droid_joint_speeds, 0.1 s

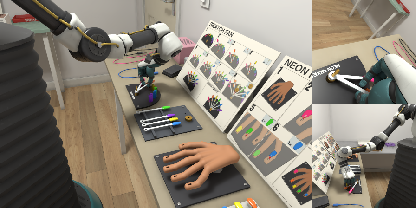R joints 32 17 57 55 -92 -91, 495 -265 814, 0 6 -100, 12 99 6, 4, tips 15 34 124, 16 60 126, 6 45 64, -10 42 57, -22 41 52. Torso joints 430. Base. Camera -253 -819 1299, 70 47 -54, 56 -83 0

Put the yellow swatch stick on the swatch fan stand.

[-0.07, 0.07, 0.33, 0.08, -0.16, 0.21, 0.96, 0.000, 0.000, 0.000, 0.000, 0.000, 0.000, 0.000, -0.010, 0.016, 0.000, -0.005, 0.010, 0.000, 0.000, 0.000, 0.000, 0.000, 0.000, 0.00]
